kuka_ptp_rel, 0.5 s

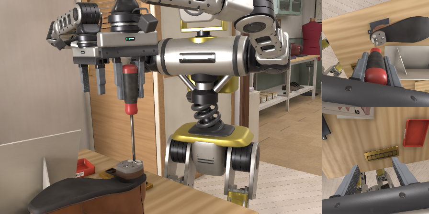R joints 127 63 -103 123 -65 98 -101, 330 -240 332, 0 0 -100, -32 -95 0, 66. L joints 114 0 -99 50 -66 98 -86, 520 -3 364, 0 0 -100, 70 -71 0, 29. Torso joints 430. Base. Camera 1068 325 470, -88 -42 -21, -42 91 -4

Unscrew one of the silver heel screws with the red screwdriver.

R: PTP_REL {A1 -0.05, A2 -0.01, A3 -0.03, A4 -0.09, A5 -0.04, A6 -0.02, A7 -0.08}
L: PTP_REL {A1 -0.88, A2 -0.13, A3 0.37, A4 0.26, A5 -1.12, A6 -0.10, A7 0.07}
L: GRIP(0.2)
